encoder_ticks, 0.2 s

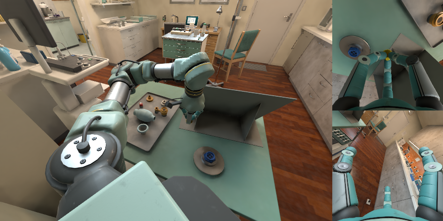R joints -2 126 -82 117 36 103 46, 295 -500 234, 90 43 -7, 42 -83 37, 142, tips 0 -82 147, 71 41 147, -71 41 147. L joints 83 59 -67 130 -142 136 112, 399 291 158, 13 8 -99, -8 99 7, 6, tips 0 11 146, 10 -5 146, -10 -6 146. Torso joints 306. Base. Head 50 42. Camera 77 63 548, 48 57 -67, 77 -64 0
2021,3483,1120,3380,2463,3216,2575,142,0,-82,147,71,41,147,-71,41,147,2993,2721,1283,3527,432,3595,3324,6,0,11,146,10,-5,146,-10,-6,146,306,0,0,2048,2616,2526

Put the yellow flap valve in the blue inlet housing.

2022,3484,1120,3380,2462,3217,2575,142,0,-82,147,71,41,147,-71,41,147,2969,2605,1255,3521,441,3583,3445,0,0,1,141,-3,2,138,3,2,138,305,0,0,2048,2615,2526
